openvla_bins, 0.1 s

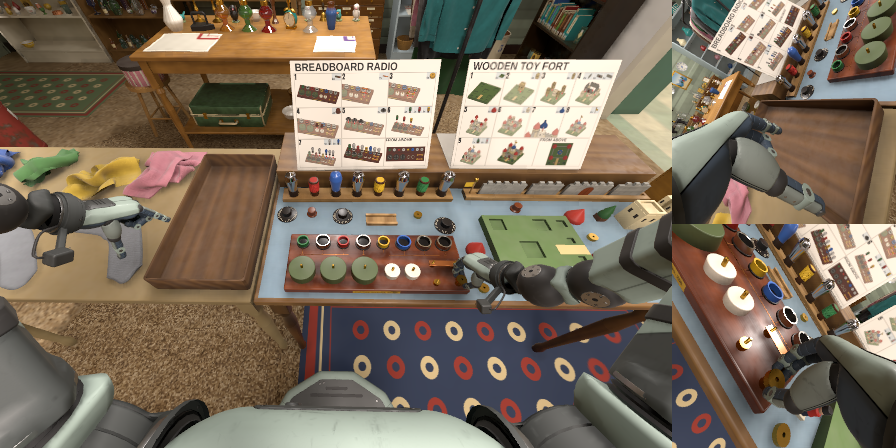R 312 137 627, -1 60 80, -25 -78 58, 17, tips 12 25 104, 20 55 105, 4 54 105, -8 35 47. L -380 23 507, 0 59 81, -52 69 -51, 61, tips 12 11 103, 13 -89 104, 5 -36 62, -9 -34 55. Base. Camera 1397, 0 -59 -80

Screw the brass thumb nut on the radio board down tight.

128 129 128 128 143 148 7 128 128 128 128 128 128 128 128 128 128 128 128 128 128 128 128 128 128 194 128 128 128 128 128 128 128 128 128 128 128 128 128 128 128
